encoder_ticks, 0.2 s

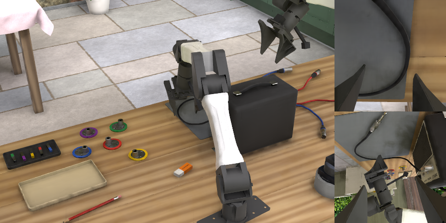R joints 7 25 64 79 42 -78, 458 -156 187, 5 75 -66, -100 3 -4, 75. L joints 19 51 53 58 92 0, 542 137 21, 29 -7 -95, 33 94 3, 73. Camera -696 940 924, 73 -43 -52, -52 -85 -2
2124,2336,2779,2945,2531,1165,75,2267,2630,2654,2712,3090,2042,73

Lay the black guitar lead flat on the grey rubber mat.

2124,2336,2779,2945,2531,1165,75,2265,2606,2623,2773,3084,2043,75
